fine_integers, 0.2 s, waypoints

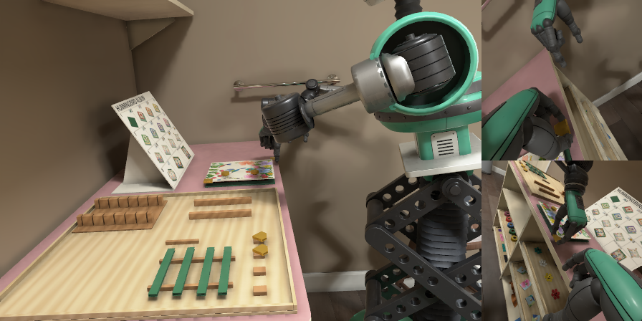R 413 -407 52, 2 17 -98, 50 85 16, 53, tips 15 0 124, 15 93 125, 6 43 74, -10 40 66, -21 39 59. L 459 -243 27, 1 -2 -100, -31 95 -3, 10, tips 15 -30 124, 15 -66 125, 7 -45 62, -10 -43 56, -22 -42 51. Base. Camera 150 1081 385, 31 -92 -26, -95 -30 -7
41278,-40688,5229,-8006,-29983,-2699,5327,1485,3,12438,1513,9325,12547,626,4335,7419,-956,3974,6560,-2112,3905,5943,45931,-24253,2738,-4978,30918,-394,1031,1490,-2983,12394,1487,-6556,12501,690,-4472,6243,-1012,-4270,5616,-2174,-4159,5119,0,0,0

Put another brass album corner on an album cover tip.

41286,-40684,5230,-8006,-29984,-2697,5322,1488,2,12438,1517,9342,12546,626,4349,7474,-959,3979,6574,-2088,3905,5944,45868,-24326,2598,-4969,30920,-398,0,1653,-5436,11523,1887,-4159,11590,687,-4475,6236,-1026,-4298,5599,-2131,-4118,5172,3,0,1
